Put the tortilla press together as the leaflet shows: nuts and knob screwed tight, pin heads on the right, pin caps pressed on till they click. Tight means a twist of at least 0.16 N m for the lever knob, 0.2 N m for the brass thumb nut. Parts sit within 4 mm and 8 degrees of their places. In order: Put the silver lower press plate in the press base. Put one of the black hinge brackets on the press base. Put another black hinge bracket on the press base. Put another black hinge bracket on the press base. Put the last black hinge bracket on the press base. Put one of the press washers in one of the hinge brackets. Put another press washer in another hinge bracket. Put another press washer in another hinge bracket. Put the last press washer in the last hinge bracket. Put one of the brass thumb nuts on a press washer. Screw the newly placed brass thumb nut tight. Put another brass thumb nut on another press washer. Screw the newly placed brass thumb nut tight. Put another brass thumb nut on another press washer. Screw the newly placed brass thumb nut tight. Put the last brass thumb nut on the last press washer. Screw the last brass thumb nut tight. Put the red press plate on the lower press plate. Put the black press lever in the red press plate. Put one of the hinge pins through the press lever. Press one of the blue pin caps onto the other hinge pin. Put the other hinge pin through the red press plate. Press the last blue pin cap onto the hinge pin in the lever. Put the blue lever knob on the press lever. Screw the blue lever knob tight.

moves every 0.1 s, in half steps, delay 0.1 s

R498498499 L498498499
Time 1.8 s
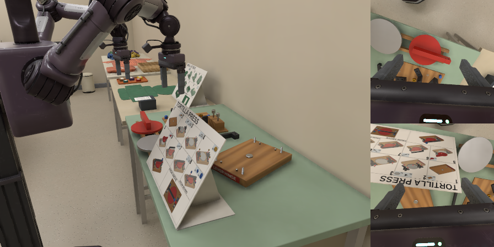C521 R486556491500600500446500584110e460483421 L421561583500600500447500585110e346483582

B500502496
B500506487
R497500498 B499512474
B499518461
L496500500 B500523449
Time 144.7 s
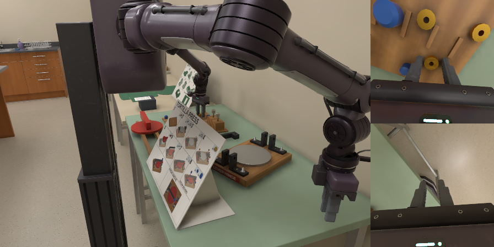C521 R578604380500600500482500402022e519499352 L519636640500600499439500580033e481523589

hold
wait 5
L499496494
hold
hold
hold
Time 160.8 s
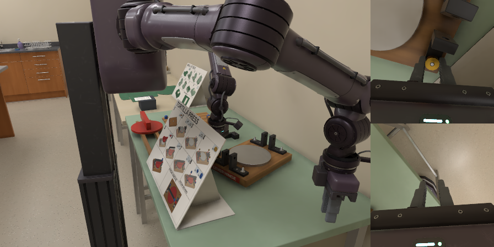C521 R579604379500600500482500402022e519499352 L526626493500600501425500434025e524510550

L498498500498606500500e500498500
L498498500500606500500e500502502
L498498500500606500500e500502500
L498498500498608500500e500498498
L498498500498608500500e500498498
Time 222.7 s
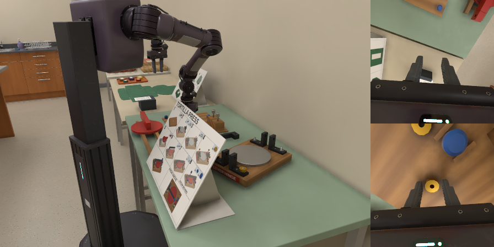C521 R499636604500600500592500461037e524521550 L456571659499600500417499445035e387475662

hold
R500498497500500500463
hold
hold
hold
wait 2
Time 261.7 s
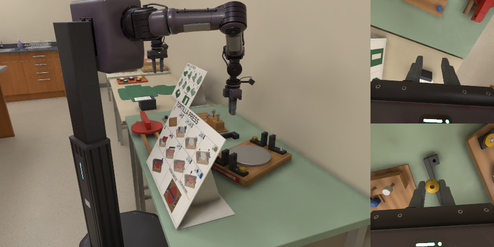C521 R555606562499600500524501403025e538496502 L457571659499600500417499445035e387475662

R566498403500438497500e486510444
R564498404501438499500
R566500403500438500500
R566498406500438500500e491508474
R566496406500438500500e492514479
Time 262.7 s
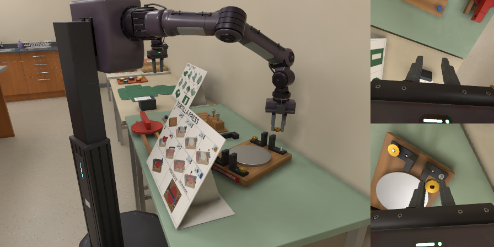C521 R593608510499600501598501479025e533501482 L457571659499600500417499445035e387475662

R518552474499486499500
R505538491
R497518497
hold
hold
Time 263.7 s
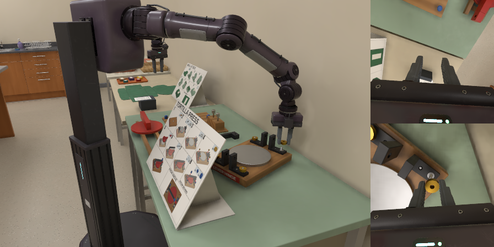C521 R597619505500600500599500487025e535507489 L457571659499600500417499445035e387475662

R495506503
R496506504
R496506504
R495506506
R495506503
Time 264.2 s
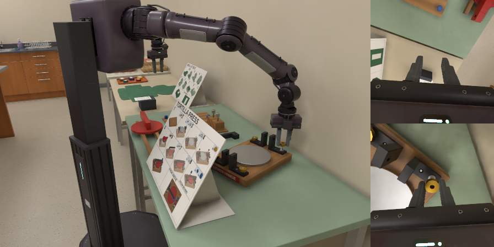C521 R596621506500600500599500487025e535509490 L457571659499600500417499445035e387475662

R496506502
R497508500
R497508500
R496508499
R496506502
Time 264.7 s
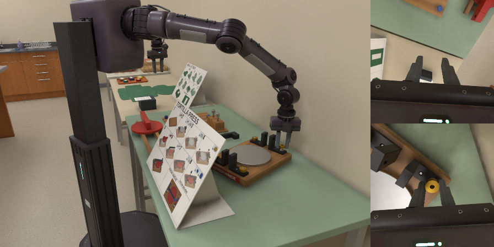C521 R596624506500600500599500487025e535511491 L457571659499600500417499445035e387475662

R497506500
R497506500
R497496500
hold
hold
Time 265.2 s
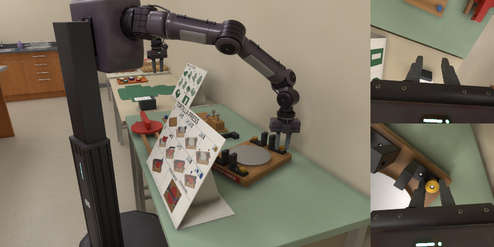C521 R596625506500600500599500487025e535511492 L457571659499600500417499445035e387475662

hold
hold
hold
R497496500501544499500
R496496502501590499500
R496496502500606500500
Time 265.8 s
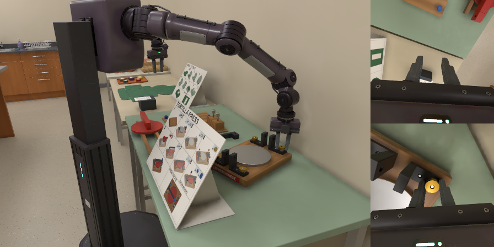C521 R596625506500600500589500455025e535513491 L457571659499600500417499445035e387475662

R496496502500606500500
R497496500499608499500
R497496500500608500500
R497496500500606500500
R497496500499606499500
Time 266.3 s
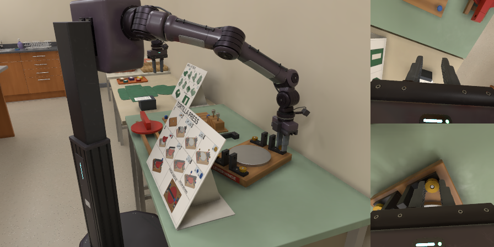C521 R596625506500600500509500400025e534516490 L457571659499600500417499445035e387475662

R497496500500608500500
R497496500500608500500
R497496500499608499500
R497496500500608500500
R497496500500608500500
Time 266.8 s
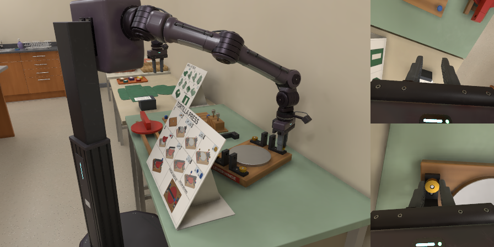C521 R596625506500600501419500441025e532520489 L457571659499600500417499445035e387475662

R497496500500606500500
R497496500499606501500
R497496500499606501500
R497496500500608500500
R497496500500608500500
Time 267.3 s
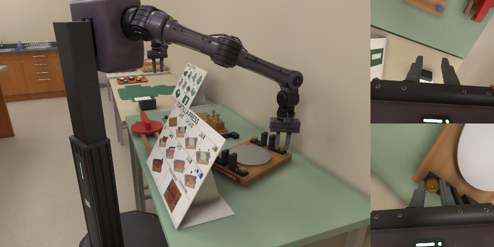C521 R596625506500600500404500529025e532523490 L457571659499600500417499445035e387475662

R497496500500606500500
R497496500500608500500e501504511
R497496500500608500500
R497496500500606500500
R497496500500606500500
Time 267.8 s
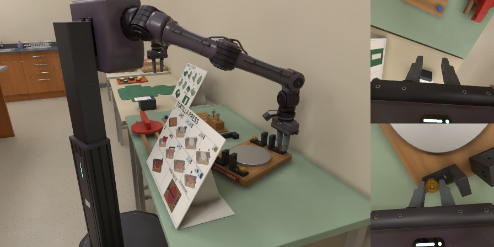C521 R597625506500600500484500599025e531526490 L457571659499600500417499445035e387475662

R497496500500600500500
R497496500501562499500
R496494502501522499500
hold
hold
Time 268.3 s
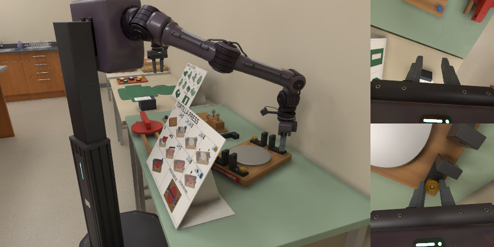C521 R597625506500600500532500595025e530527490 L457571659499600500417499445035e387475662

R496496502500500500510
hold
hold
hold
R496496499499492499500
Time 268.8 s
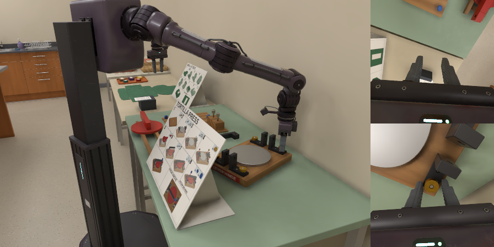C521 R597625506500600500533500595035e530527491 L457571659499600500417499445035e387475662

R496498499499452499500
R493498499500408500500
R494498500501390499500
R496500499501388499500
R496500499500388500500
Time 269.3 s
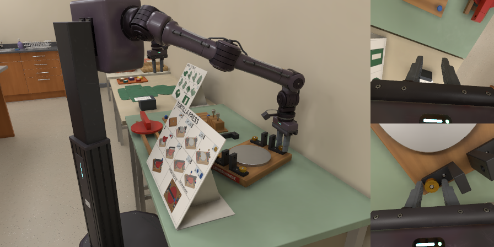C521 R597626506500600500456500590035e531526490 L457571659499600500417499445035e387475662

R496498502500386500500
R494498500500386500500
R494496500499388499500
R494496500500388497500
R496498499501386499500
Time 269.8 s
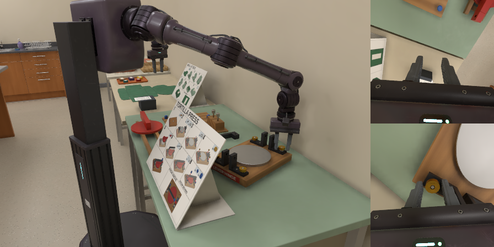C521 R596626507500600500400500503035e532523490 L457571659499600500417499445035e387475662

R496496499500386500500e509486514
R496496502500386500500
R497496500500388500500
R496498499500388500500
R496498499501386499500
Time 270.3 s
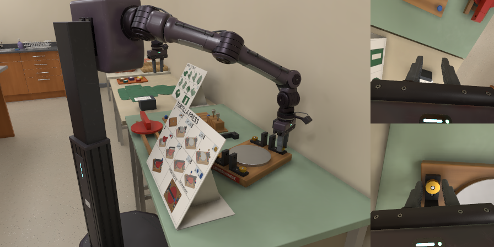C521 R596626506499600500450500413035e533519491 L457571659499600500417499445035e387475662

R497496500501386499500
R496496499499388499500
R496498502500388500500
R496498502500386500500
R496496502501386499500
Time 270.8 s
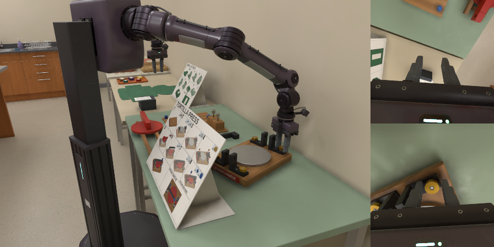C521 R596626506500600500553500415035e534516492 L457571659499600500417499445035e387475662

R496496499501386499500
R497496497500396500464
R496498499500436500500
R496498502500478500500
hold
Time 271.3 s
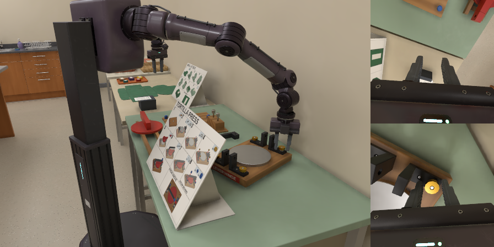C521 R596626506500600500596500472030e535513492 L457571659499600500417499445035e387475662

R497496500
hold
R497496500500508500500
R497496500500544500500
R497496500500586500500e497508506
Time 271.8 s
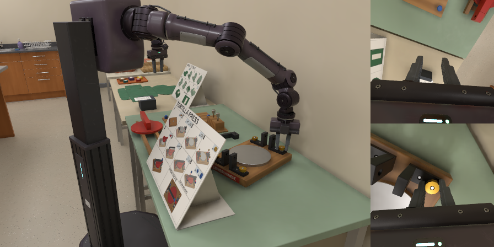C521 R596626506500600500594500466025e535513492 L457571659499600500417499445035e387475662

R497496500500604500500
R497496500500606500500
R497496500499606499500
R497496500499608499500
R497496500500608500500
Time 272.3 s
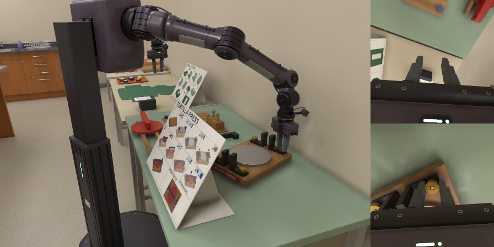C521 R596626506500600500514500401025e534517491 L457571659499600500417499445035e387475662

R496496502500606500500
R496496502500606500500
R496496502500608500500
R496496502500608500500
R496496502500606500500
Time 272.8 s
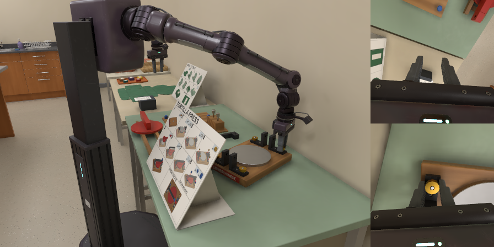C521 R596626506500600500422500437025e533520490 L457571659499600500417499445035e387475662

R496496502500606500500
R496496502500606500500
R496496502500606500500
R496496502500608500500
R496496502500608500500
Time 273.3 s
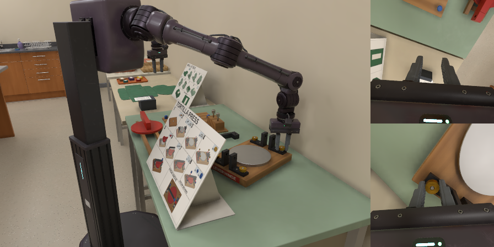C521 R596626506500600500406500533025e531524489 L457571659499600500417499445035e387475662

R496496502500606500500
R496496502500606500500
R497494500500606500500e504506514
R497494500500608500500
R499494501500608500500
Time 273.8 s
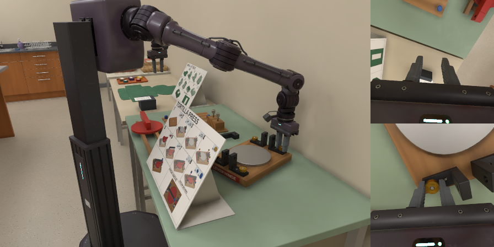C521 R596626506500600500478500598025e531526490 L457571659499600500417499445035e387475662

R499494501501606499500
R497494500501606499500
R497494500501608499500
R497494500500600500500
R497494500500562500500
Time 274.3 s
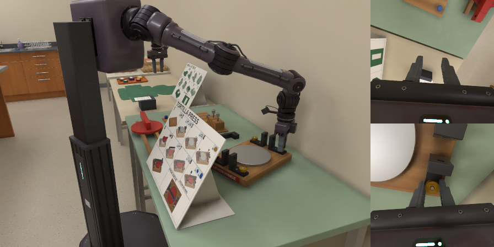C521 R596626506499600500570500571025e529529490 L457571659499600500417499445035e387475662

R497494500499522499500
hold
hold
R497494500501500499510
hold
hold
